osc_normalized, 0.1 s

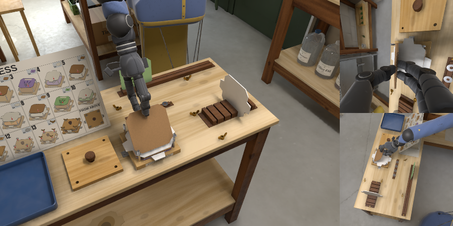R 928 -257 1015, 51 14 -85, -82 -23 -53, 0, tips 0 -11 176, 15 10 178, -15 10 178. Base. Camera 1571 -300 1626, -70 14 -70, 20 98 0

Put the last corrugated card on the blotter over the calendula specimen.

[0.010, 0.003, -0.008, 0.007, 0.001, 0.010, 0.99, 0.000, 0.000, 0.000, 0.000, 0.000, 0.000, 0.000, 0.000, 0.000, 0.000, 0.000, 0.000]
